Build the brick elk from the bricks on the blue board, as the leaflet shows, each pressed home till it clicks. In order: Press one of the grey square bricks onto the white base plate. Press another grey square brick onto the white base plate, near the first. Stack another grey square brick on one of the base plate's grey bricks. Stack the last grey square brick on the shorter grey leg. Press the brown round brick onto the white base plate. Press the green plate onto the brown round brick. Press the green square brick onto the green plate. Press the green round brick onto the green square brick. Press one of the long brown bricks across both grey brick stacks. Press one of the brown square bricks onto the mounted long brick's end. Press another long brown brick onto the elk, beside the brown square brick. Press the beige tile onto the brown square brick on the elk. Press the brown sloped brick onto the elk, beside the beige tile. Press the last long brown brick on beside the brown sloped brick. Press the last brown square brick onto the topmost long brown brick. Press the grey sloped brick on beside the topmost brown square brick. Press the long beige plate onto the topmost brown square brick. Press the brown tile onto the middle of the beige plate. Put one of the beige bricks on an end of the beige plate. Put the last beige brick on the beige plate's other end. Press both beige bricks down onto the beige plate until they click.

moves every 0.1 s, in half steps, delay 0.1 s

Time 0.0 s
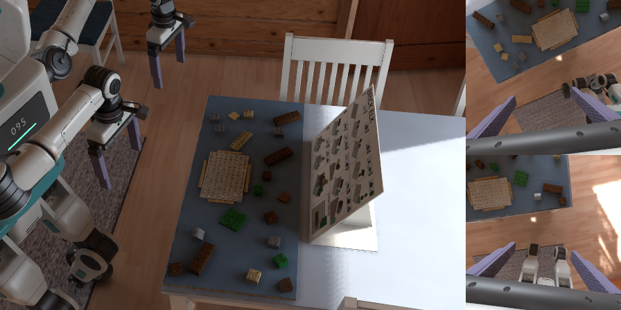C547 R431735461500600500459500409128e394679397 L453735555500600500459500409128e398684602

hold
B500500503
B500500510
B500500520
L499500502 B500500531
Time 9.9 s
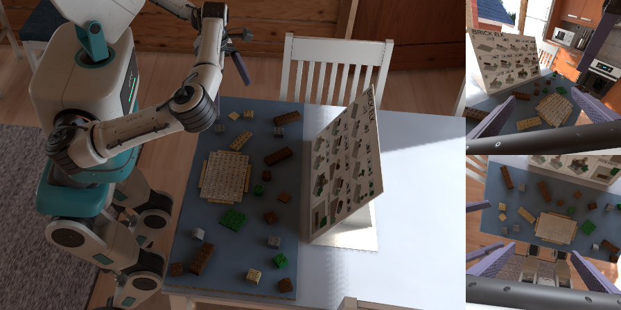C547 R489735527500600500497500400128e479679454 L499753563535537414421463452128e409707650

L453564511543546492500
L464566528546540495500
L476564544548534496500
L487560554548530496500
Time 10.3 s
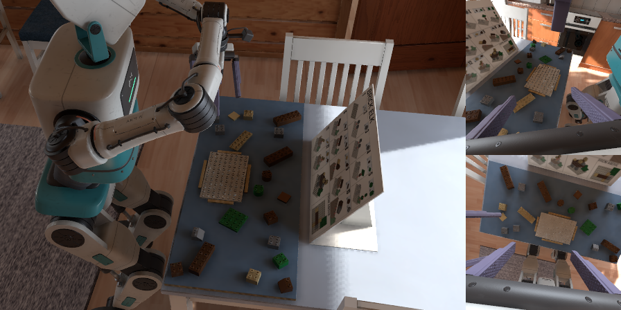C547 R489735527500600500497500400128e478679454 L488767564508562422406480474128e417710650

L495552563548526496500e533502498
Re501496498 L506544569546520495500e530494496
L511536572543516496500e527496496
L515524572543514496500e527498496
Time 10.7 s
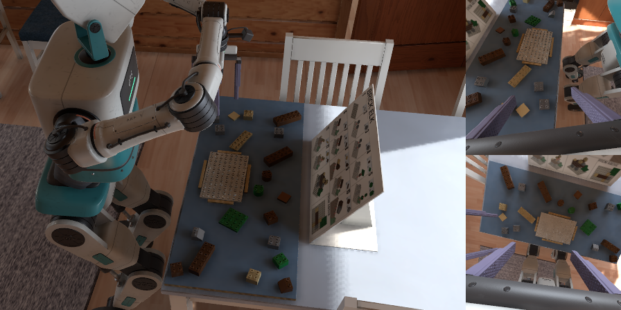C547 R489735527500600500497500400128e479679454 L487779580497587451401490489128e425711649

L518516571540510497500e525496495
Re498498499 L520510568537506495500e521494495
L518506562534504496500
L521498554530504496500
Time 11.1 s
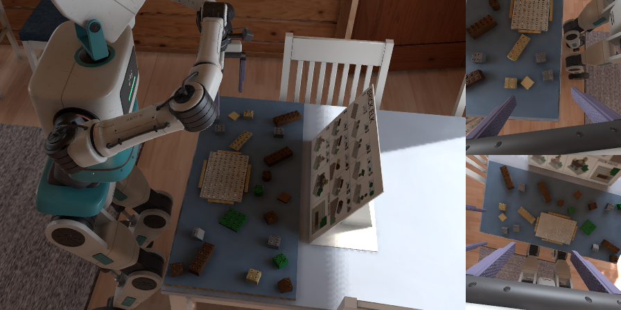C547 R489736527500600500497500400128e479678454 L491783593497597475400495493128e428710648

L518496546524502497500
L515494540520502497500
L512494532517502498500
L509496521513500498500
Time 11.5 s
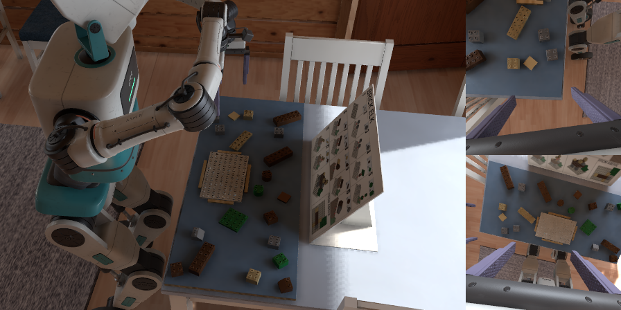C547 R489735527500600500497500400128e478678454 L495782604499600494400499495128e431709647

L507496513
L502498505503500499500
hold
hold
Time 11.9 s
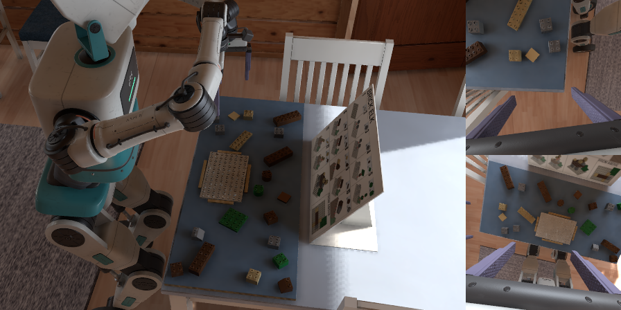C547 R489735527500600500497500400128e478678454 L496781607500600500400500495128e432709647

R506508489 L497504485
R513518475500502500460 L495506468500500500460
R522530455500504500460e505508482 L493510446500500500460e527494492
R530540441500504500460e505528444 L490514426500500500460e539492487
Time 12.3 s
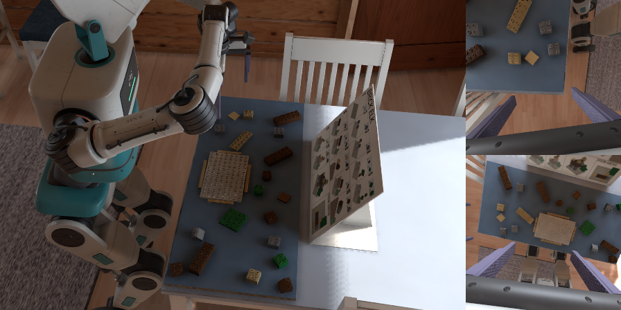C547 R490737525500600500496500400128e479679451 L495782604500600500400500495128e434709647

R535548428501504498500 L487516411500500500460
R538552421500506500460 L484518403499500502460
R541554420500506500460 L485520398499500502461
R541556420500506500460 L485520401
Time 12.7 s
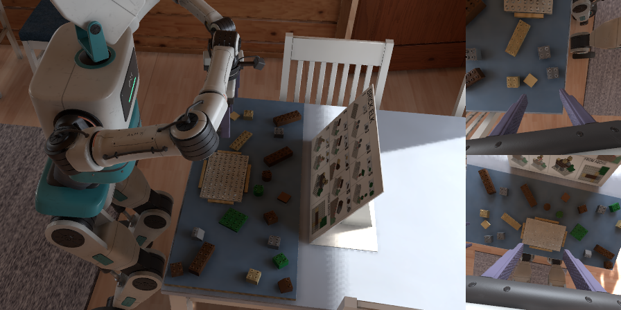C547 R497747510500600500492500400088e480686437 L493785586500600500400500495064e445709642

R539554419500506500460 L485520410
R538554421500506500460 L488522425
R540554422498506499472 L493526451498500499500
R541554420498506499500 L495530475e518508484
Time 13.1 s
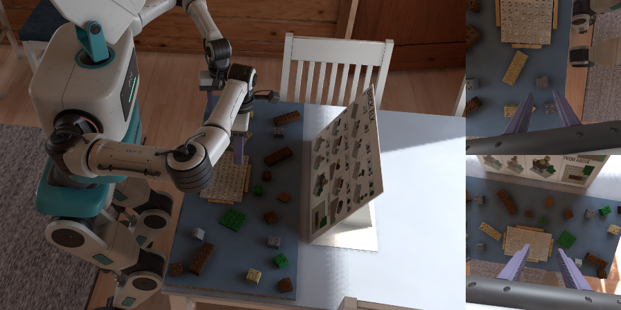C547 R506759492500600501488501401053e477694423 L490790566499600501400499495045e459711633

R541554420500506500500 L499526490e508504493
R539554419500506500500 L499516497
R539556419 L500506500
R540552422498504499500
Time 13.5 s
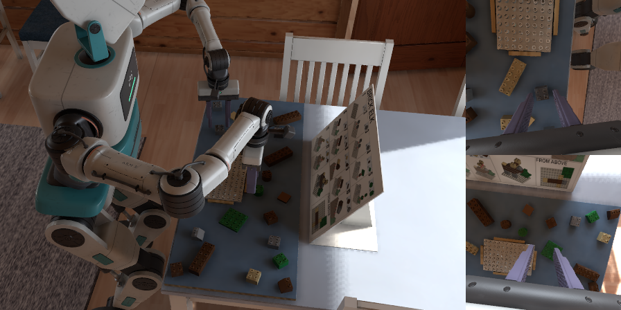C547 R515772475500600501484500401046e473701412 L489795563500600500400500495045e462712631

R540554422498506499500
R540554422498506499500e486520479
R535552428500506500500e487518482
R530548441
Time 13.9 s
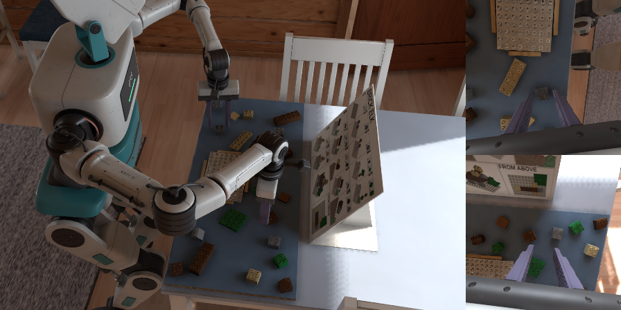C547 R525785456499600500479500402046e469708405 L489795563500600500400500495045e462712631

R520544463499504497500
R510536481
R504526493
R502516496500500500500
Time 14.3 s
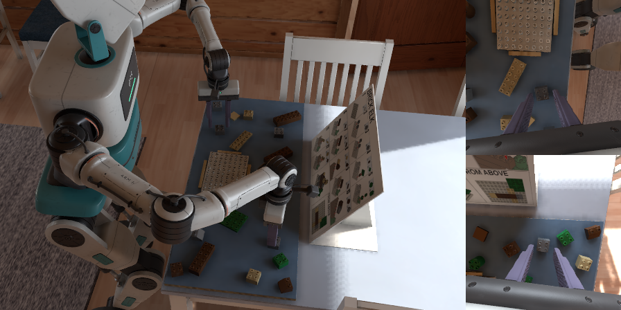C547 R528793448500600500477500403046e469711405 L489795563500600500400500495045e462712631

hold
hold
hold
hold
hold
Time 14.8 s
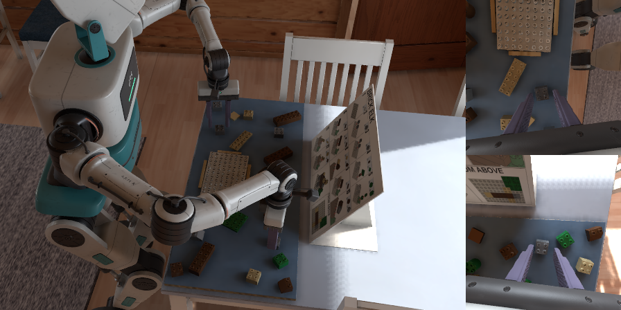C547 R529795448500600500477500403046e469712405 L489795563500600500400500495045e462712631

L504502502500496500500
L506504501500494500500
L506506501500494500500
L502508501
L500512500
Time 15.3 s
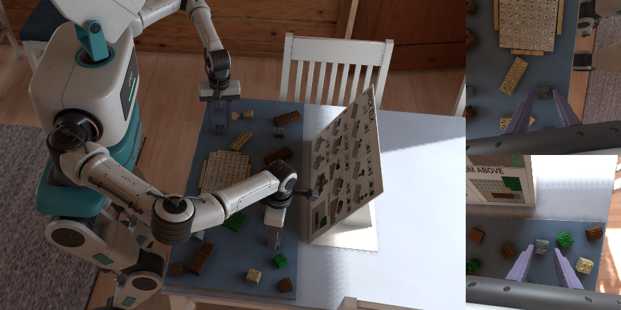C547 R529795448500600500477500403046e469712405 L490796563500600500400500491045e462713631

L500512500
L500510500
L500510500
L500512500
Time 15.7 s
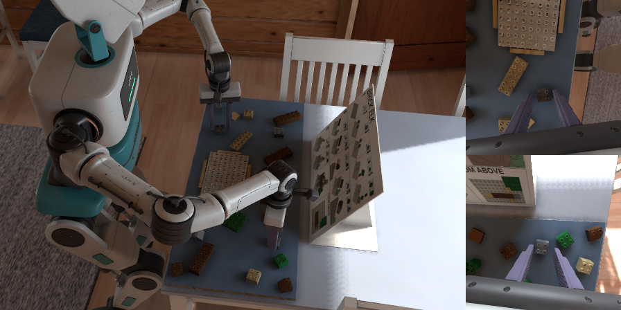C547 R529795448500600500477500403046e469712405 L490798563500600500400500491045e462714631

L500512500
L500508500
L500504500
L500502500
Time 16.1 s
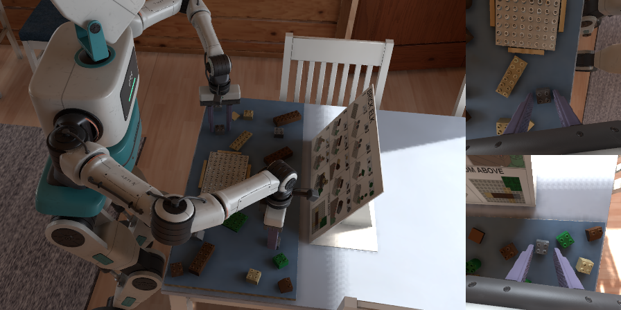C547 R529795448500600500477500403046e469712405 L490801563500600500400500491045e463715630

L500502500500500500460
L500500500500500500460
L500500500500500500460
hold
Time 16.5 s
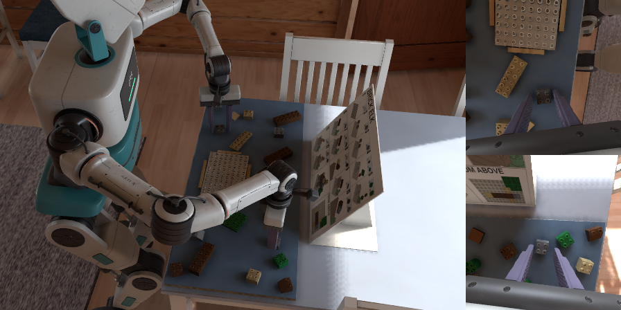C547 R529795448500600500477500403046e469712405 L490801563500600500400500491045e463715630

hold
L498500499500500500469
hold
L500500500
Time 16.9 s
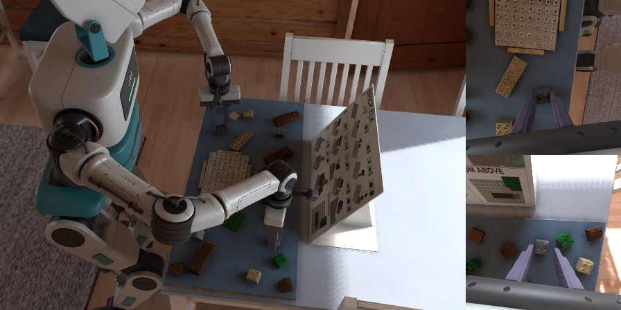C547 R529795448500600500477500403046e469712405 L490801563500600500400500491030e463715630

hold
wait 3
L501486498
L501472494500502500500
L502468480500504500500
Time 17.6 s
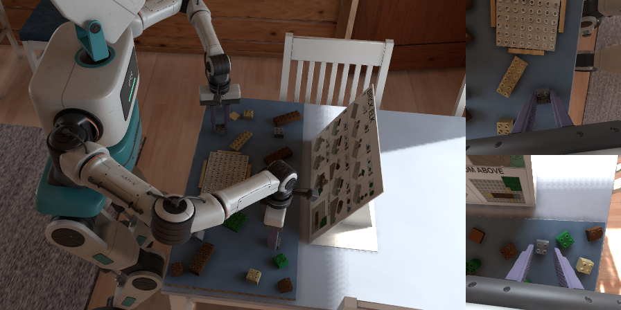C547 R529795448500600500477500403046e469712405 L490799563500600500400500491030e463714630

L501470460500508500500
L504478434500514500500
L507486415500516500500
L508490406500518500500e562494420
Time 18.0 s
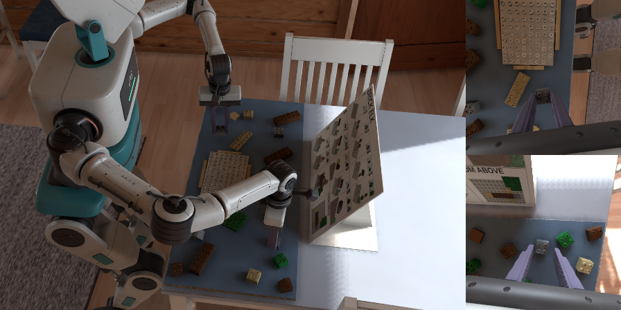C547 R529795448500600500477500403046e469712405 L491793552500600500400500499030e468713625

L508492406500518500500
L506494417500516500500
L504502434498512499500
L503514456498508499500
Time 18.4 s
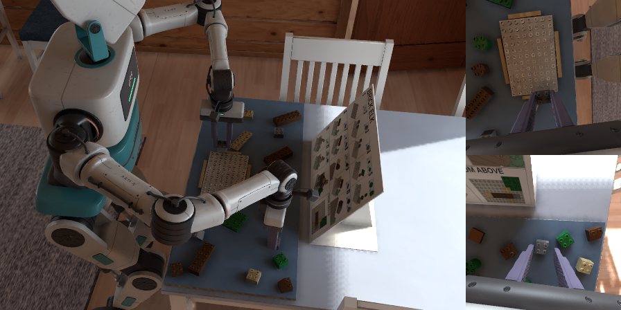C547 R529795448500600500477500403046e469712405 L493792533500600501401500511030e481712607

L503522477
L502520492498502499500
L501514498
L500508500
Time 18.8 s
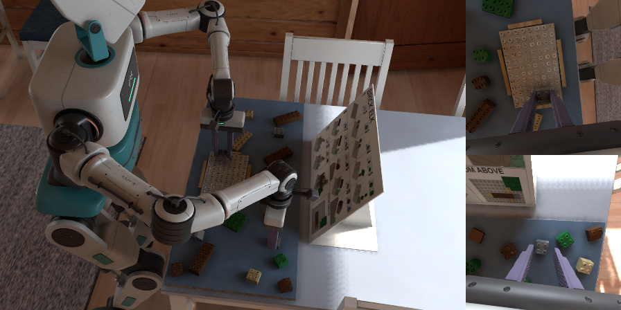C547 R529795448500600500477500403046e469712405 L493796528500600500401500514030e483715602

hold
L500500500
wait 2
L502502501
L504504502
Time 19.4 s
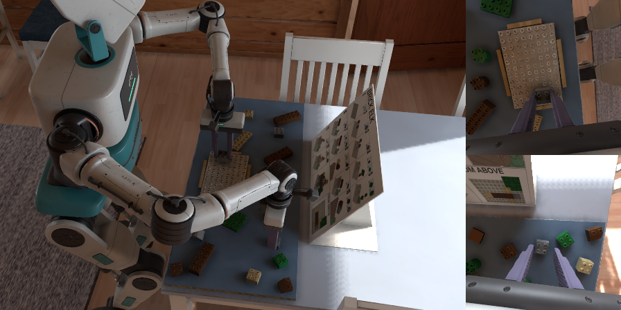C547 R529795448500600500477500403046e469712405 L493797528500600500401500514030e483715602

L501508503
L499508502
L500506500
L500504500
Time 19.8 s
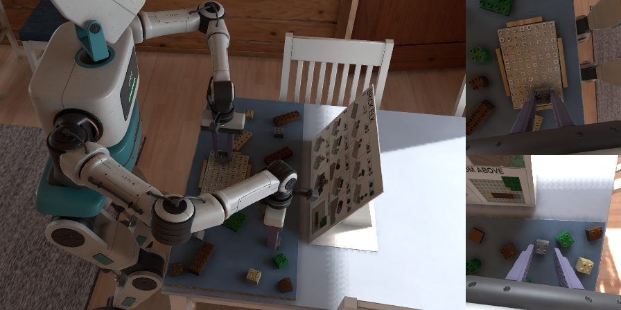C547 R529795448500600500477500403046e469712405 L493798529500600500401500514030e483716602

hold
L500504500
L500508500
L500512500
